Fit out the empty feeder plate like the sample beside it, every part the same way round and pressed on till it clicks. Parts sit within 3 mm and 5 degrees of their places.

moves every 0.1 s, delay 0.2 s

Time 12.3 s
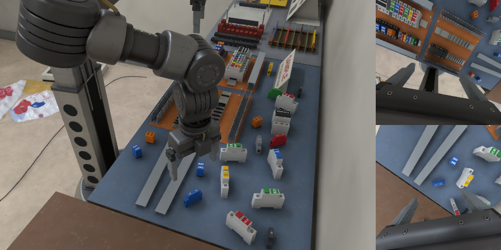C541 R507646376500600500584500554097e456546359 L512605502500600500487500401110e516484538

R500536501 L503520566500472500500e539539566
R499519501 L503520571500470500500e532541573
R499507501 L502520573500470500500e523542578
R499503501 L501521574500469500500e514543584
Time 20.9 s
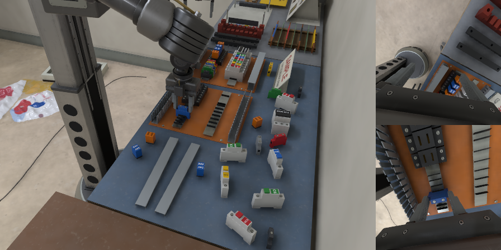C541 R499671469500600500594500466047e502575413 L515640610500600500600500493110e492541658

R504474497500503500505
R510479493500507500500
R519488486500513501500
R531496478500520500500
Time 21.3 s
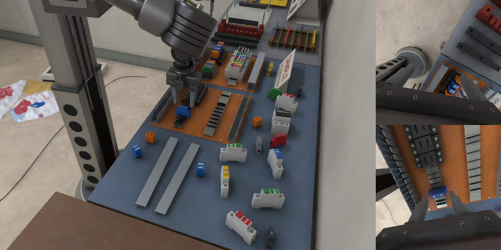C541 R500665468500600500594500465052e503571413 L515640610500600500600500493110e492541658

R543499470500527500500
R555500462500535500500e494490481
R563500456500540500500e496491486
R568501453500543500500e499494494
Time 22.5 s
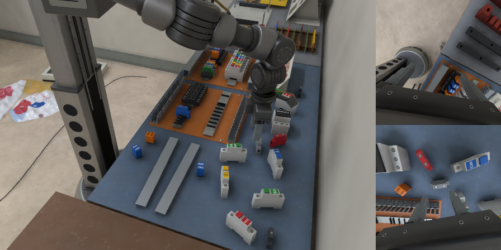C541 R558664429499600500492500400052e505567414 L515640610500600500600500493110e492541658

R503501499
hold
hold
hold
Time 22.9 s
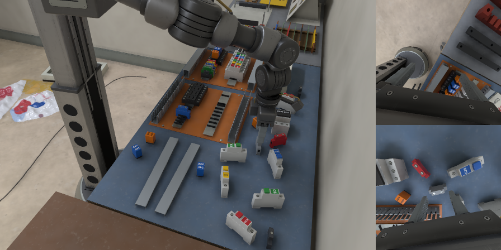C541 R560664427500600500487500401052e506568419 L515640610500600500600500493110e492541658

R500507499
R500514499
R500519500500499500500
R501517501500499500471
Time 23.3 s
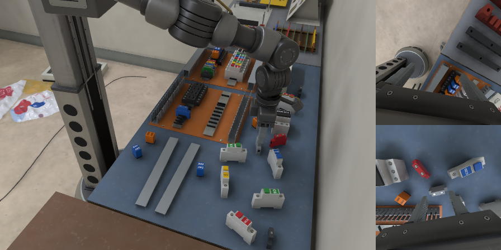C541 R560666427500600500487500401052e506568419 L515640610500600500600500493110e492541658

R500512500
hold
hold
R500500500
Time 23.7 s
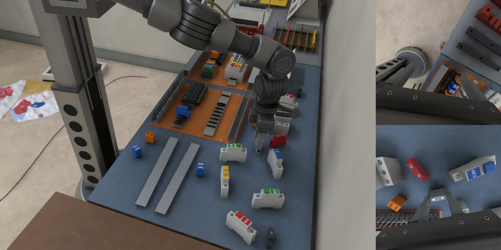C541 R560672427500600500488500401036e507573426 L515640610500600500600500493110e492541658

hold
hold
hold
R500497500
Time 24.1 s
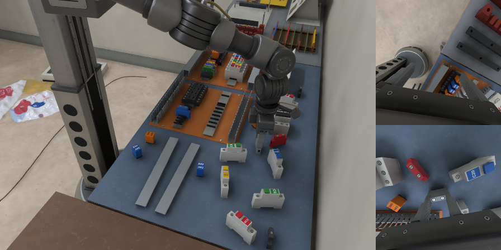C541 R560672427500600500488500401035e507573426 L515640610500600500600500493110e492541658

R498484501501499500500
R495469502501497500500
R486457507500492500500e494468454
R475456513500485500500
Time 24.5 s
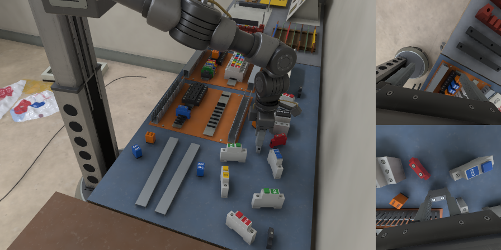C541 R560668428500600500488500401035e507572423 L515641610500600500600500493110e492541658

R462468521500477501500
R451484528500471501500
R439496536500463501500
R431500541501458501500e492497484
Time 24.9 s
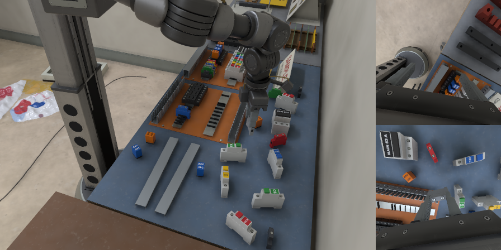C541 R550654434501600500511500401035e503561406 L515640610500600500600500493110e492541658

R426501543501455501500e500491496
R426501543500455501500e505493505
R431500540500459501500e507501513
R440502535500464501500e511501520
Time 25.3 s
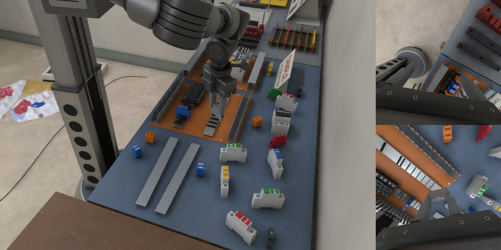C541 R523653449501600500562499422035e500559399 L515640610500600500600500493110e492542658

R455504527500472501500e513498524
R465507520500478501500e511501522
R479509512500487501500
R489510506500494501500
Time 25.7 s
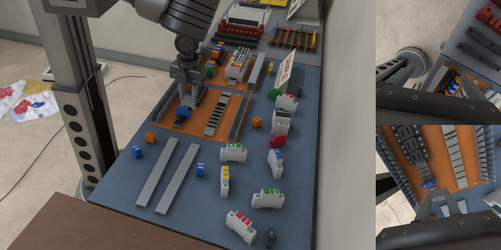C541 R503654460501600500589499454035e504559406 L515640610500600500600500493110e492541658

R496508502500498501500
R498505500500499500500
hold
hold
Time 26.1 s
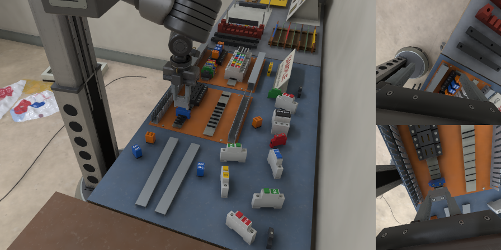C541 R497657464500600500594500465035e505561410 L515640610500600500600500493110e492541658

hold
R500504501
R501508501
R500514501
R500517500
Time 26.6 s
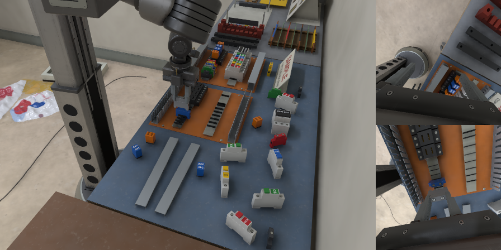C541 R497658464500600500594500466035e505562410 L515640610500600500600500493110e492541658

R499519500
R500517500
R500514500
R500510500
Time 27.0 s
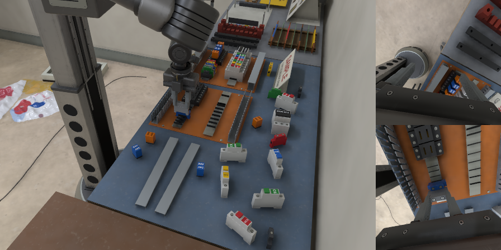C541 R497664464500600500594500466035e504567410 L515640610500600500600500493110e492541658

R500508500
R500508500
R500509499
R500510500
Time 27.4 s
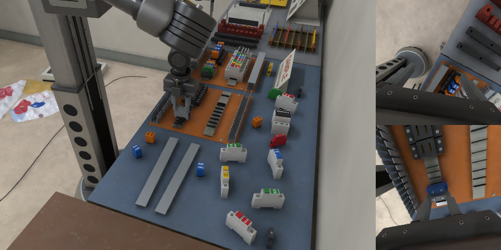C541 R497669464500600500594500466035e502571410 L515640610500600500600500493110e492541658

R500511500
R500513500
R500514500
R500512500
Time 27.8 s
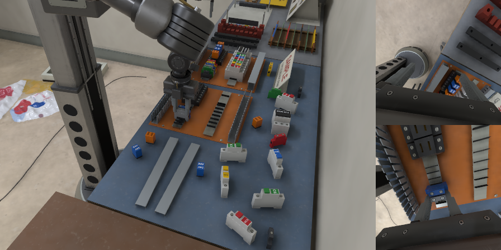C541 R497671464500600500594500466035e502572410 L515640610500600500600500492110e492541658

R500506500e501501502
R500499500
R500498500
hold
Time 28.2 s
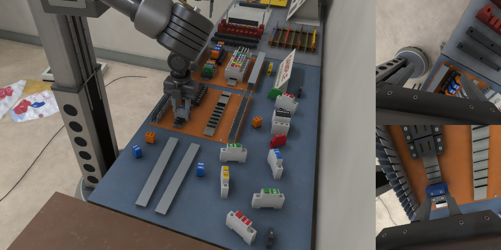C541 R497671464500600500594500466035e502572410 L515641610500600500600500492110e492541658

hold
hold
hold
R500500500
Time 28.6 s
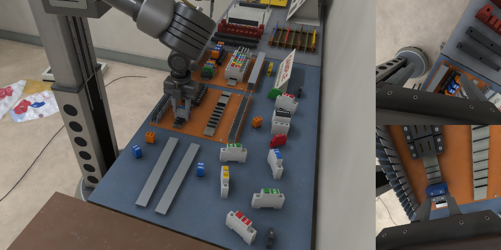C541 R497671464500600500594500466035e502571411 L515640610500600500600500493110e492542658

hold
hold
hold
R500500500500500500512
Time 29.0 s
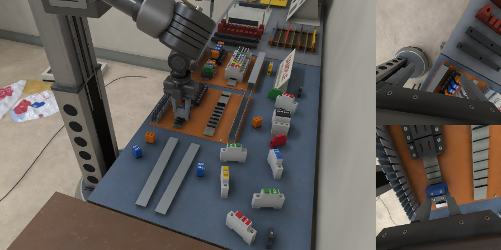C541 R497671464500600500594500466035e502571411 L515640610500600500600500493110e492541658

hold
hold
hold
hold
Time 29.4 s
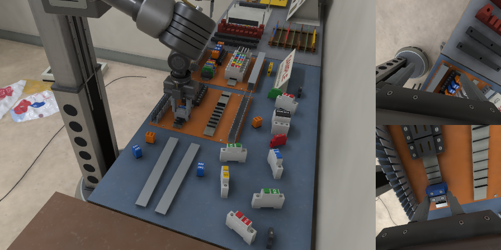C541 R497671464500600500594500466047e502571411 L515640610500600500600500493110e492541658

R500498500
R500492500
R499481500
R497476496500499500497
R492480490
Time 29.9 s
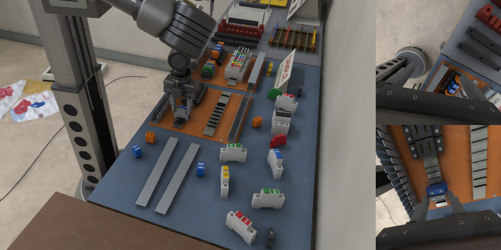C541 R497670464500600500594500466047e502571411 L515640610500600500600500493110e492541658

R484488482500498501500
R475495472500498501500
R468499462500497500500
R461503455500496500500e470503454
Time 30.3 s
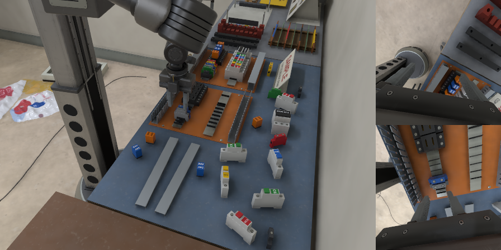C541 R493662459500600500595500468044e502566406 L515640610500600500600500493110e492541658

R460506455500496500500e466503454
R464509459500497500500
R472509468500498500500
R482507479500498500500
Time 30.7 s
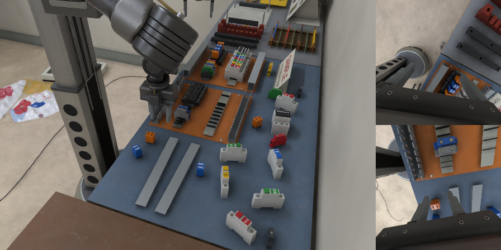C541 R481663444500600500596500472044e492566390 L515640610500600500600500493110e492542658

R490504489
R495502495
hold
hold
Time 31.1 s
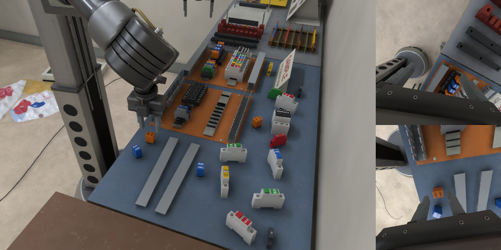C541 R472665434500600500597500474044e481568379 L515640610500600500600500493110e492542658

hold
R499504499
R499510499
R499519499500501500500
R500526499
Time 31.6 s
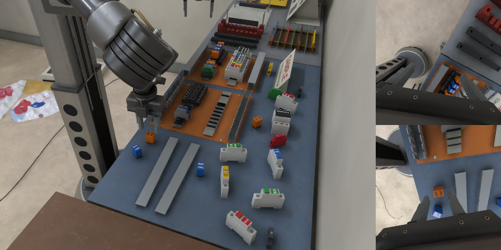C541 R472666434500600500597500474044e480569379 L515640610500600500600500493110e492541658

R499523499
R500516499500500500471
hold
hold
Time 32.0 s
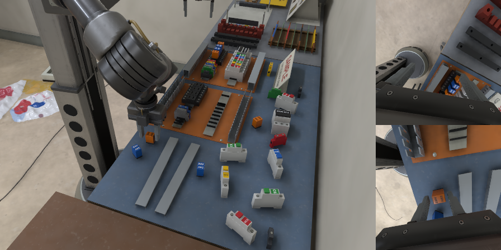C541 R472674434500600500596500474044e477575379 L515640610500600500600500493110e492542658

R500500500
R500499500
R500497500
R501491501
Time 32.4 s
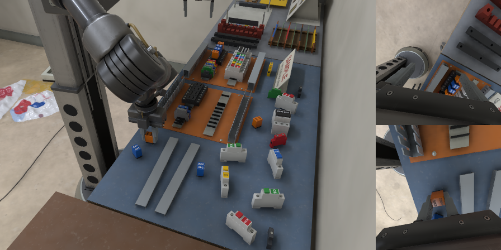C541 R472676434500600500596500474027e476576379 L515640610500600500600500493110e492542658

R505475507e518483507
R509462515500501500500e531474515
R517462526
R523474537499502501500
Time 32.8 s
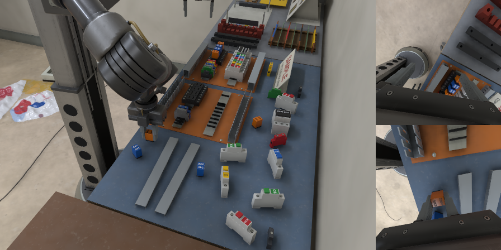C541 R472672434500600500596500473027e478573379 L515640610500600500600500493110e492542658

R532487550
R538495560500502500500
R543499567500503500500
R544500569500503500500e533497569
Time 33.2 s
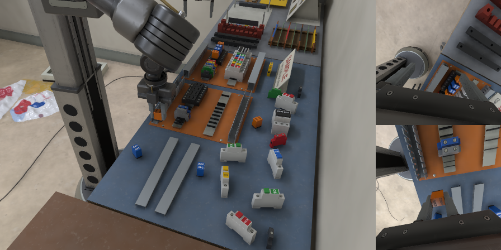C541 R481661448500600500596500471027e495566394 L515640610500600500600500493110e492541658

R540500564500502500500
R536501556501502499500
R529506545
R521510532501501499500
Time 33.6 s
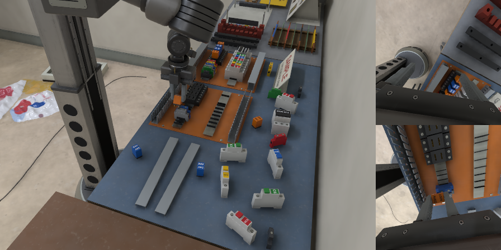C541 R497661474499600498595501468027e508565421 L515640610500600500600500492110e492541658

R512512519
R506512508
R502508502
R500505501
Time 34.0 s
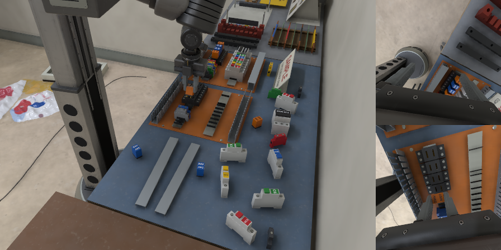C541 R506664489499600500594500467027e510568434 L515641610500600500600500493110e492541658

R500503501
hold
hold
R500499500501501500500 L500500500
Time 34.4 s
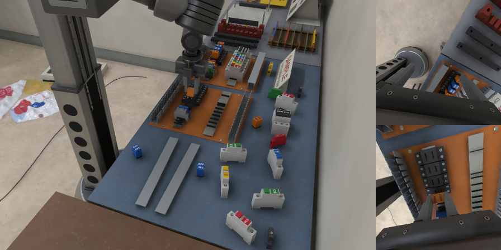C541 R506666489500600499594500467027e510569436 L515640610500600500600500493110e492541658

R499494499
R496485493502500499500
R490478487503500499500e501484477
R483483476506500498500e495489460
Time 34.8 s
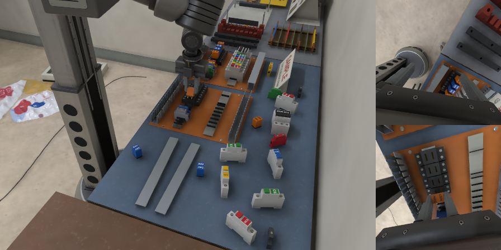C541 R506665489500600500594500466027e510569435 L515640610500600500600500493110e492542658

R475492466509500497500e485499443
R467499453512500496500e469508420
R461499445514500495500
R459500442515500495500
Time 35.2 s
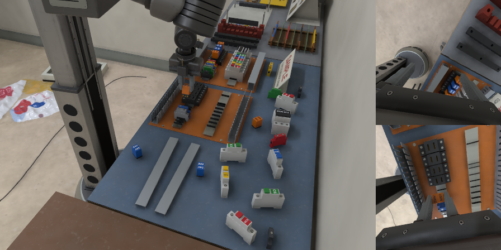C541 R501659481503600507594500466027e508566421 L515641610500600500600500493110e492542658

R458500442515500495500e411507398
R462501447514500495500e400502413
R465504452512500495500e398498431
R472517462510500496500
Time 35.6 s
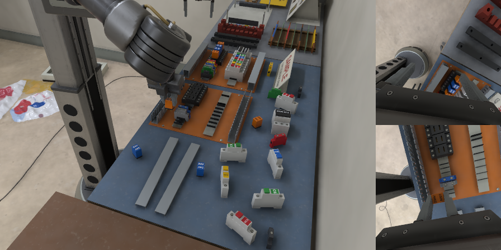C541 R486659459509596527594501466027e483570382 L515640610500600500600500493110e492542658

R480532471508500497500
R488534482505500498500
R495525490
R499514497
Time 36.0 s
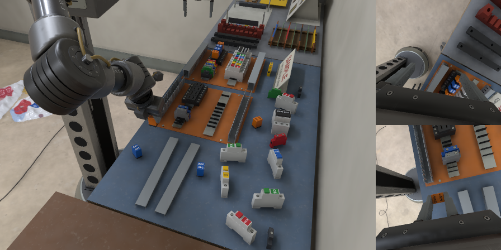C541 R474665443514591540594501466027e449571362 L515640610500600500600500493110e492541658

R500507500500500500500
hold
R500501500
hold
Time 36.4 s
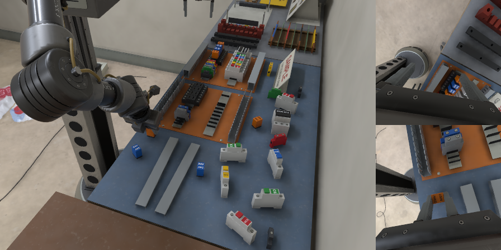C541 R473672441515590542594501466027e445574362 L515640610500600500600500493110e492541658

hold
hold
hold
R499500500
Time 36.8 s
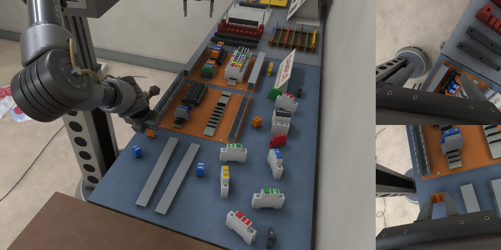C541 R473673441515590542594500466027e445575362 L515640610500600500600500493110e492541658

R499501499
R499503499
R500504499
R500504500
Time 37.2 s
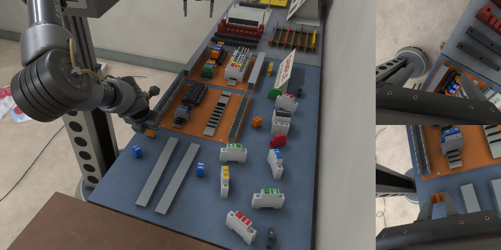C541 R472673441515590542594500466027e445575362 L515640610500600500600500493110e492541658

R500503500
R500500500
hold
hold
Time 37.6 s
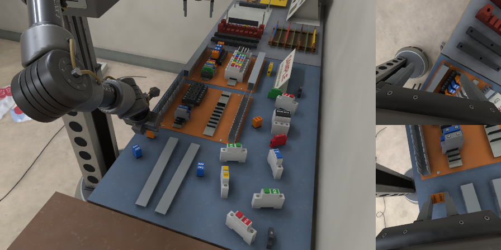C541 R472674441515590542594501466027e445575362 L515640610500600500600500493110e492541658

hold
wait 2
R500500500500500500516
R500499500
R499495498500499499500
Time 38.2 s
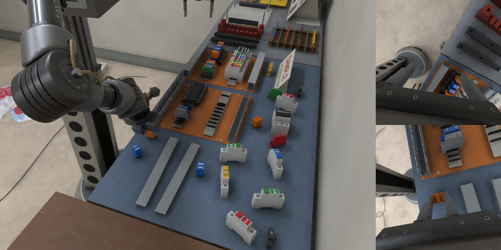C541 R473674441515590542594500466027e445575362 L515640610500600500600500493110e492541658

R498490496
R497482494
R497477492
R498473492
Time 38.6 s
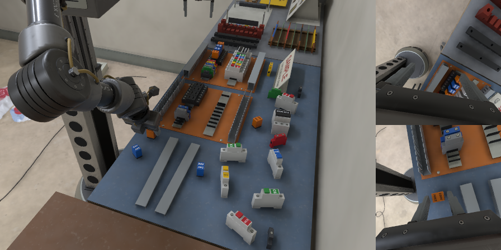C541 R472672440515589542594500467043e444574361 L515640610500600500600500493110e492541658

R497472492498500501500
R497473493491500504500
R497476494483500507500
R497479495476500510500e582487525
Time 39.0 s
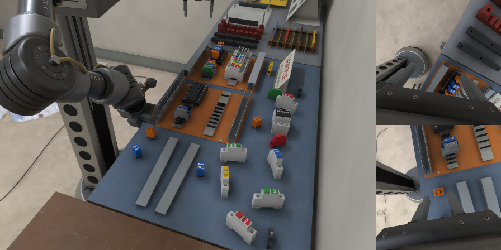C541 R471662437515590541594500467043e440567358 L515640610500600500600500493110e492541658

R499480494473500510500e609481546
R501484493477500508500e596482550
R502491494485500504500
R499496496492500502500
